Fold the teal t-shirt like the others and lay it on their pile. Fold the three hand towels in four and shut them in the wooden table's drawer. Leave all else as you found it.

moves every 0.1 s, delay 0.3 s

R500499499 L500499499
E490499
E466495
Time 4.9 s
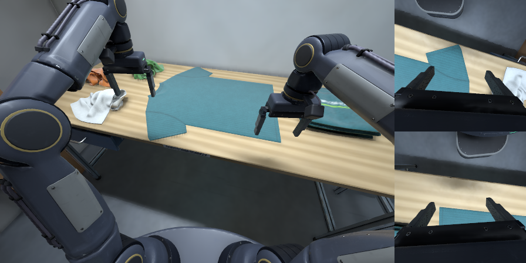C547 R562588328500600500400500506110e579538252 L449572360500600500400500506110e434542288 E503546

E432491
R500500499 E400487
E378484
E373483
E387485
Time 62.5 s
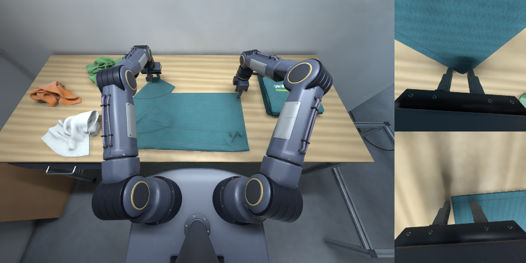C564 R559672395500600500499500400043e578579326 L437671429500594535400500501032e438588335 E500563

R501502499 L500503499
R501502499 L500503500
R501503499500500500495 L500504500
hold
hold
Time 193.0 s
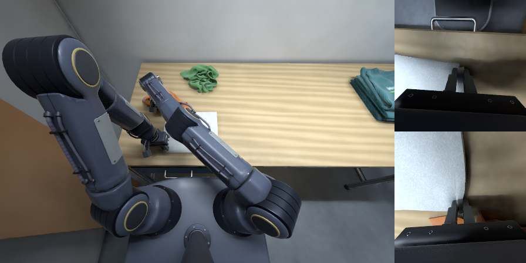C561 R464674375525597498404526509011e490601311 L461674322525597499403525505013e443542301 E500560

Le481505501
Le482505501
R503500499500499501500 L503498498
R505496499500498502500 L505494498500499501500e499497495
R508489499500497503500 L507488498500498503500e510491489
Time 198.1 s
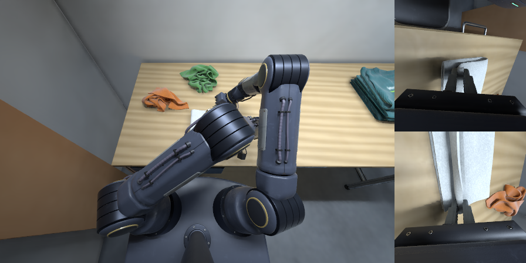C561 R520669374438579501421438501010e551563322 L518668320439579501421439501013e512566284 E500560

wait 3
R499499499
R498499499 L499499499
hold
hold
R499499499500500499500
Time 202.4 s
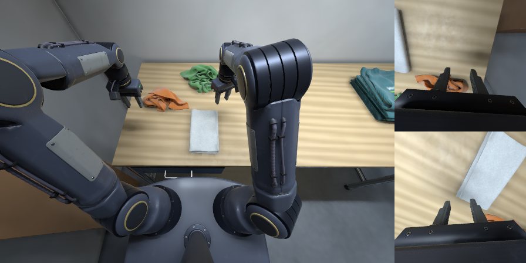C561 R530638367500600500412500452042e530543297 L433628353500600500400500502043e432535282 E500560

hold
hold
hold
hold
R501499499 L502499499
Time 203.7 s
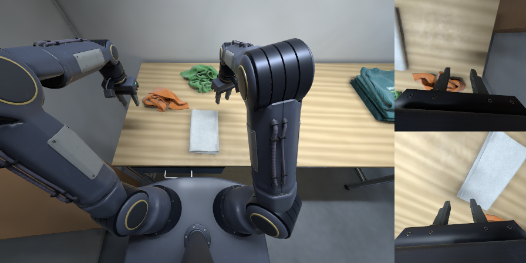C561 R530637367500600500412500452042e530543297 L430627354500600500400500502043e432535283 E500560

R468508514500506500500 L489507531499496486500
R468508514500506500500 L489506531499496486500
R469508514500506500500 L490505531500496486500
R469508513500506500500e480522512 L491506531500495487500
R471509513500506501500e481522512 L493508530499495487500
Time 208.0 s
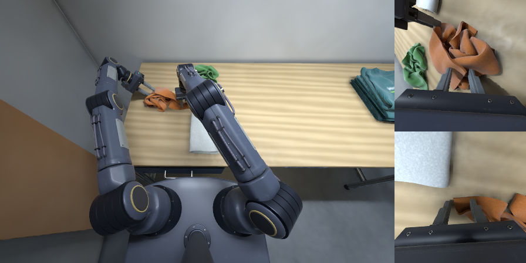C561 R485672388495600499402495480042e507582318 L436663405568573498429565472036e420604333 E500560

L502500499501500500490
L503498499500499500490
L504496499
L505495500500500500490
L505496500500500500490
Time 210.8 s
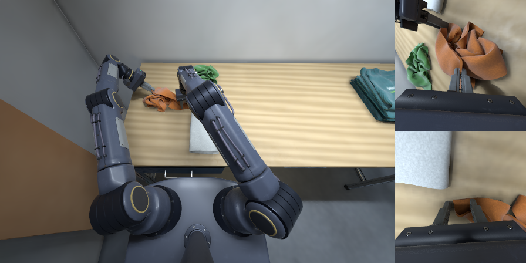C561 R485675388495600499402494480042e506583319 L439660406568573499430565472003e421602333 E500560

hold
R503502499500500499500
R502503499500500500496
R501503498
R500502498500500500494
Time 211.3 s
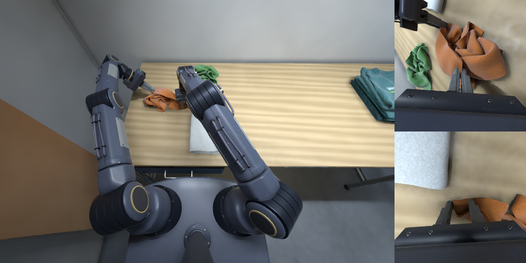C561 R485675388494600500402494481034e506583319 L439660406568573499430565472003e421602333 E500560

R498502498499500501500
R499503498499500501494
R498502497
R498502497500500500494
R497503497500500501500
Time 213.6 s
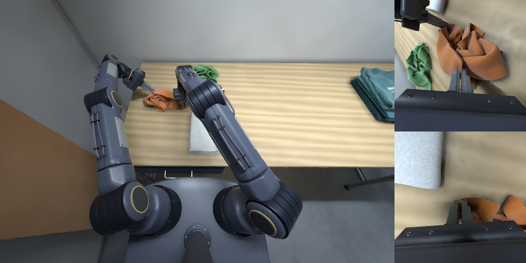C561 R481674387490600499403490478006e507582318 L439659406568573499430565470003e421600332 E500560

R505468499503485496500 L498475491492492500500
R505466499504485496500 L497474491492492500500
R505466497504485496500 L498473490492491500500
R506468496503485497500 L498472489491490499500
R507468496502485498500 L498471488490490499500
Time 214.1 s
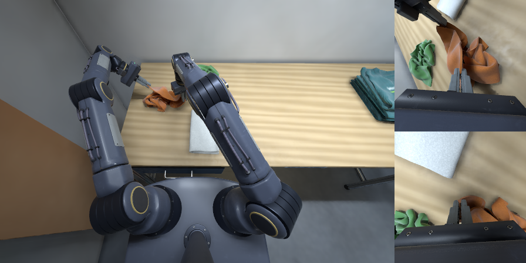C561 R484656387498600504412500453004e508572313 L437646402568573499436559450003e420587329 E500560

R507468496502485498500e505485490 L498472488490490499500
R507467495503485498500 L498470487490490499500
R507467494503485498500 L498470487490490499500
R507467495502485498500 L499470487490490500500
R507468495502484498500 L499471487490490500500
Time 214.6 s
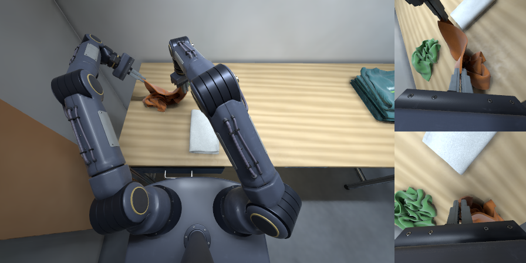C561 R486639386501600509428507430004e510562307 L435632397569573499447549431003e419576324 E500560

R507469495502485498500 L498471487490490499500
R507468495502485498500 L497471487490490499500
R507467494502485498500 L498470487490490499500
R506467492503486499500 L500469486490490499500
R505467490503489499500 L501468485492492499500
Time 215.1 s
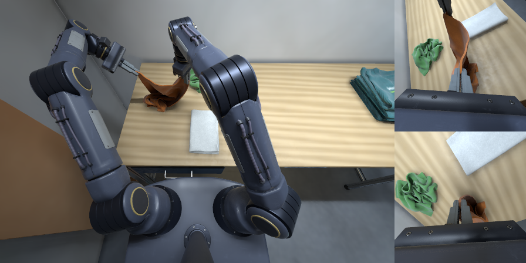C561 R489623384501599514449512415004e515553302 L433618391570572499461536416003e419566318 E500560

R505467488502491498500 L501468484493493498500
R505467488502492498500e504491487 L501468483494494498500
R504467487502493498500 L501468483494495498500
R505466486503493498500 L502467482494495498500
R505467486503493498500 L502467482494495498500
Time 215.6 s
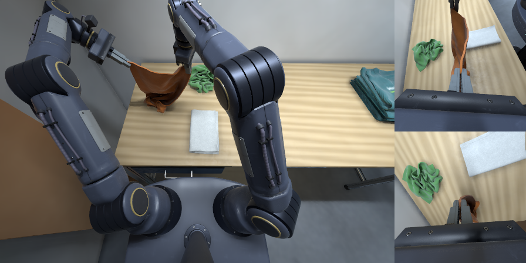C561 R492606380500598518471518406004e521545295 L432602385571570499477522405003e419558311 E500560

R504467486502493499500 L502467482494494498500
R504467486502493499500 L502468482494494498500e504490490
R505467486502492498500 L503468482494495498500e503491490
R505468486503493498500 L504468482494495498500e494493487
R507469484502494499500 L505469481495496498500e489493483
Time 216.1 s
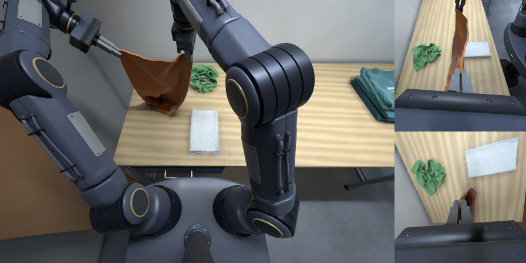C561 R494588373501597523485523404004e525540288 L432584376574568499488511401003e419551303 E500560

R508470481501496499500 L506471479496497497500e489493481
R511471480499497499500 L510472478498498497500e493491480
R513474478498499500500 L512473478499499498500e498490479
R514474477498500500500 L513474477500500498500e501490480
R514475477498500500500 L514475476500500497500e501490480
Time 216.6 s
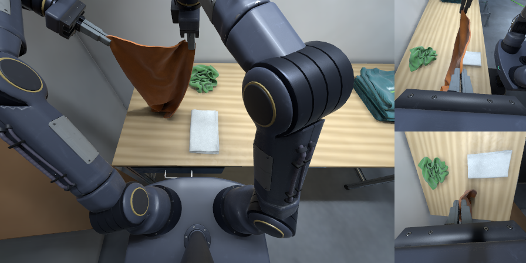C561 R497570365501596527498527404004e529536281 L434566365577564499497501400003e417546295 E500560

R514475477498500500500 L514474476500500497500e501491480
R514475476498500500500 L514474477500500498500e501492481
R514475476498500500500 L514474476500500498500e501493481
R514475477498500500500 L513475477500500498500e500494482
R511480481 L511480481500500498500e499496486
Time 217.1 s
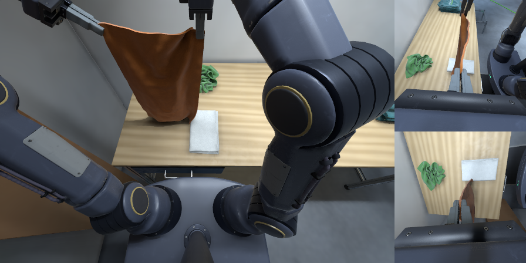C561 R502557355500597524498524403004e535533276 L439554355579561499499500400003e416540283 E500560

R508487487499500500500 L507487487
R505494494 L504493493500500499500
hold
R501499499
hold
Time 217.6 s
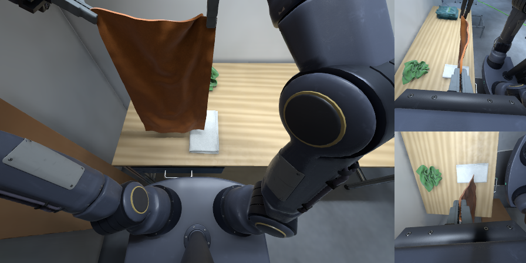C561 R508545344500598521498521402004e538531273 L446542344581558499499500400003e416537274 E500560

hold
hold
hold
L501499500
hold
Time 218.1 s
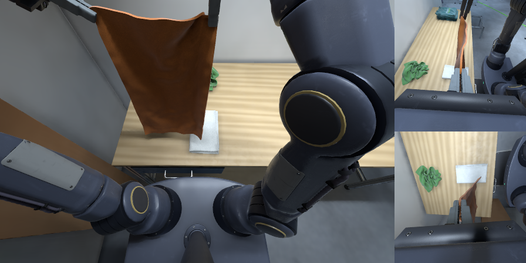C561 R509544343501598521498521402004e538531273 L446541343582558499498500400003e417537274 E500560

hold
hold
hold
E500493
E500476
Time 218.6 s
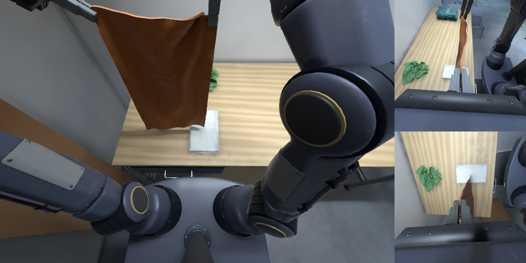C561 R509544343501598521498521402004e538531273 L446541344582558499498500400003e417537274 E500560

E500460
E500459
hold
hold
hold
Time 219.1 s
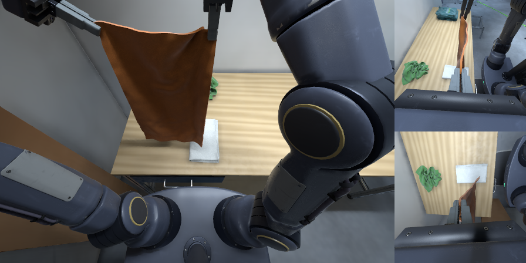C556 R509546342501598521498521402004e538533272 L446543343582558499498500400003e417539273 E500556

hold
hold
hold
hold
hold
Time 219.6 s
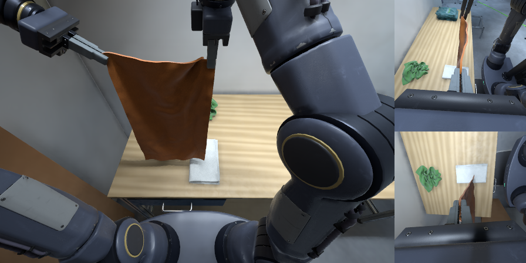C551 R509548341501598521498521402004e538535271 L446544341582558499498500400003e417541272 E500550

hold
B500497500
B499488500
B497476500
B496464500
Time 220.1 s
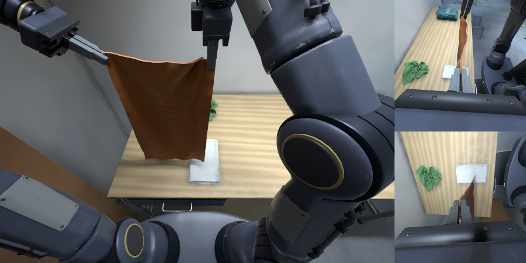C551 R509548341501598521498521402004e538535271 L446544341582558499498500400003e417541272 E500550

B495454499
B494446499
L500500499 B493440499
R499500498 B492435499
B492436499
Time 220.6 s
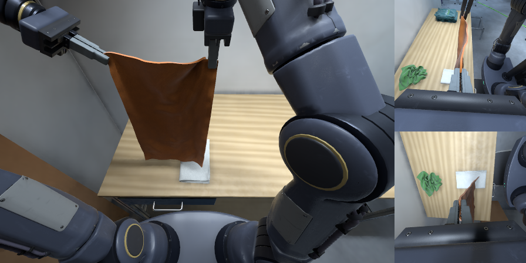C551 R510547341501598521498521402004e539535271 L447544341582558499498500400003e417540272 E500550

B493436499
B493440499
B494447499
B495455500
B496466500
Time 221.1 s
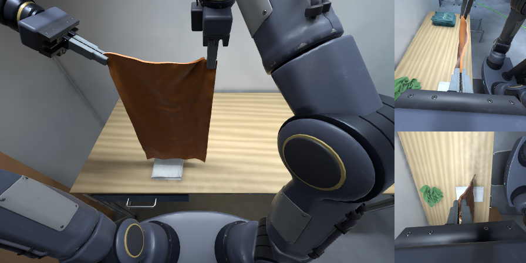C551 R509548341501598521498521402004e538535271 L446545341582558499498500400003e416541272 E500550

B497477500
B499489500
hold
hold
hold
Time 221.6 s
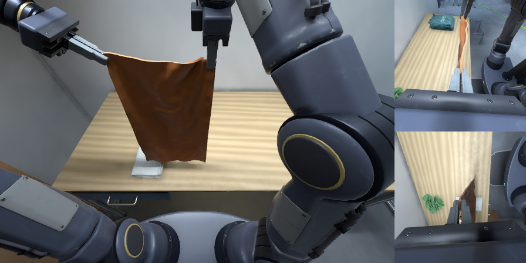C551 R509548341500598521498521402004e538535271 L446544341582558499498500400003e416541272 E500550

hold
hold
hold
hold
hold
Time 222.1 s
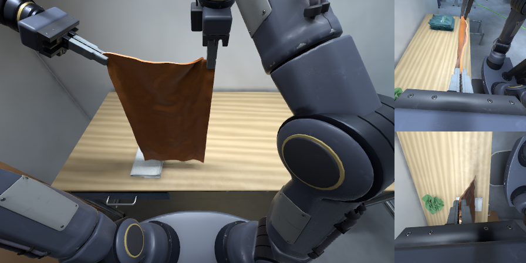C551 R509548341501598521498521402004e538535271 L446545341582558499498500400003e417541272 E500550

R505500496 L505500496
R511501492499500500500 L510501492
R518502487497500500500 L516501487
R522502484496499500500 L520502485
R524502484496499500500 L521503484
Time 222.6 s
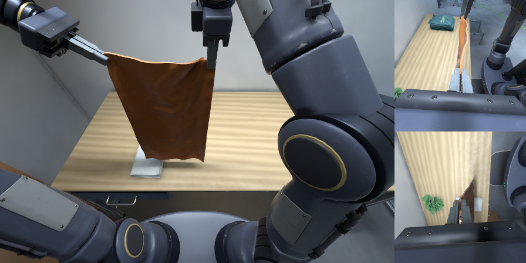C551 R509548340501598521498521402004e539534270 L446545341582558499498500400003e417540271 E500550

R524502484496500500500 L521503484
R524503484496500500500 L521502484
R523503483497499500500 L521502483
R523504483496499500500e517499486 L520504483
R521504482496500500500e506499483 L519505483
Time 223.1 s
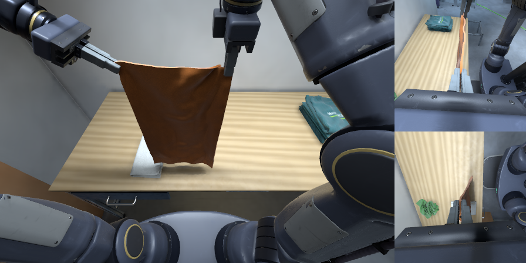C551 R520549333500599515498515401004e548532264 L456547334582558499498500400003e419538261 E500550

R519506481496500500500e499498479 L518506482
R518508480495500500500e499499479 L516508480
R515510481495500500500e504500484 L514510480
R514512482495500500500e511501487 L513512482
R511514487496500500500e515501491 L511514487
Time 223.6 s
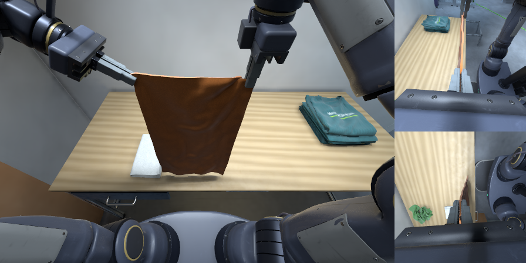C551 R530552325500600509499509400004e555532255 L465549326582558499498500400003e421536250 E500550

R508517493497500500500 L508516493
R506520500 L505519501
R504520507 L503520507
R502520513 L502521513
R501519516 L500520516
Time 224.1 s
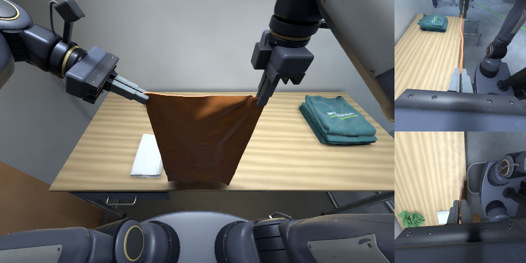C551 R537560317500600501499501400004e561532249 L472557318582558499498501400003e422537242 E500550

R500519518501500500500 L500520518
R500519518 L500519518
R500518518502500500500 L500518518
R500517518 L500518518
R500518519 L500518519
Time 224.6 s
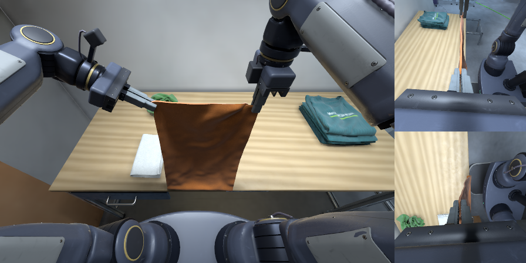C551 R539571324500600500499500400004e559532251 L473568325582558499498500400003e421536248 E500550

R501518519501500500500e482500512 L500518519
R501518519e483501511 L500517519
R500517518502500500500e485502513 L501517518
R500517518 L501518518
R500518518 L500518518
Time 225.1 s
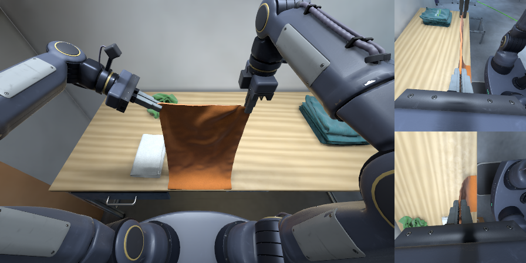C551 R539581335500600502499502400004e551532257 L473578335582558499498500400003e419537258 E500550

R501518518501500500500 L500518519
R501517518 L500517518
R501517518502500500500 L501517518
R500518519 L501518518
R500518519 L501517519500499501500
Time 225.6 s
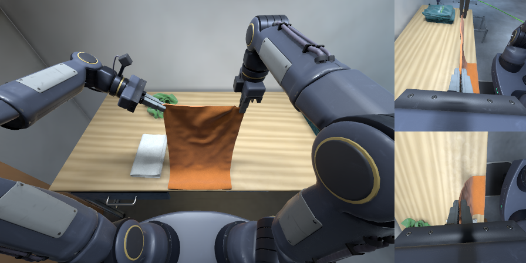C551 R539590344500600504499504400004e543533265 L473587345582558499498500400003e418539270 E500550

R501517519 L500517519
R501517519501500501500 L500518519500500501500
R500517518e489508519 L500518519500500501500
R500518519501500500500 L501517519
R501518519 L501517519500500501500
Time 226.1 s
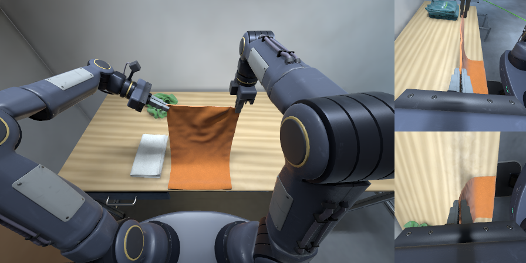C551 R539600355501600505499505400004e538536274 L473597356581558499499500400003e417543282 E500550

R501517519501500500500 L500517519
R501517519 L500518519500499501500
R500517519502500500500 L501518519500499501500
R501517518 L501517518501500501500
R501517518 L501517518501500501500
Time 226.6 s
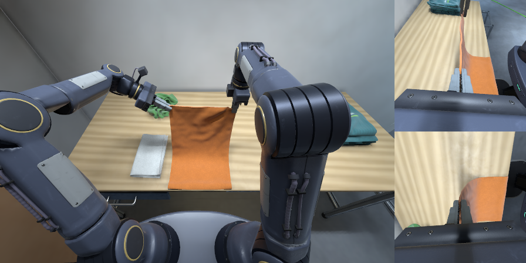C551 R539610367500600506499506400004e534540285 L474608367580560498498500400003e417550294 E500550

R501517518 L500517519
R500514515 L500513515500500501500
R500509510501500500500 L500509509
R501504504 L501503504500499501500
L501500500
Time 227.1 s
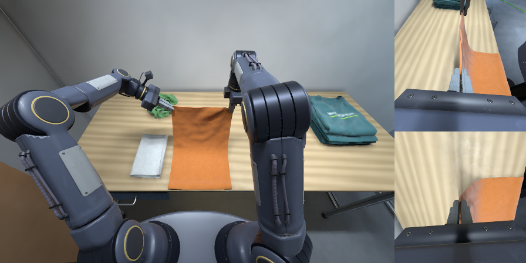C551 R539620377500600508499508400004e532547295 L474617378579561499498500400003e419557304 E500550

hold
hold
hold
E500507
E500524
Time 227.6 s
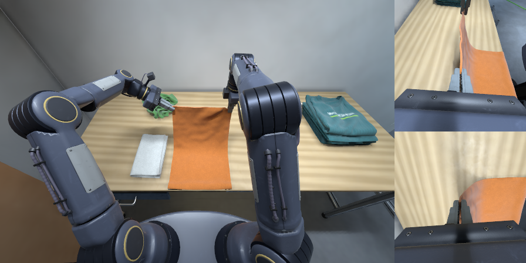C551 R539623380500600508499508400004e532549298 L474620381579562499499500400003e419559307 E500550

E500540
E500541
hold
hold
hold
hold
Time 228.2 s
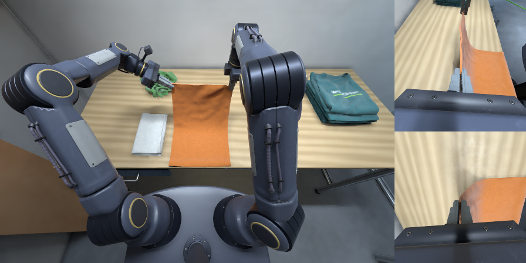C558 R539620382500600508499508400004e532546300 L474618382579562499499500400003e419557308 E500558

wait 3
R500499502501500500500 L500499502
R500499505 L500499505
R500499509501500501500e497507508 L501499510500500501500
R501499512502500501500 L501499513500500502500
R501499514503500500500 L501500514
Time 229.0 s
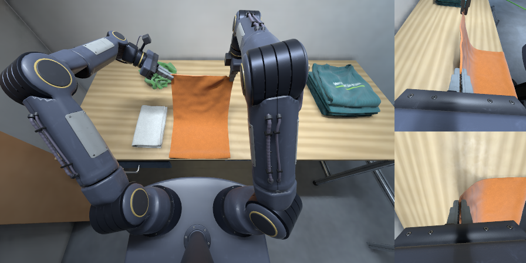C561 R539619383501600509499509400004e532545301 L473617384579562499499500400003e419556309 E500560

R500499515503500500500 L501499514500500502500
R500499514 L501499513
R500499514502500500500 L501499514500500502500
R501499514503500500500 L500499514
R500499514503500500500 L500499514501500501500
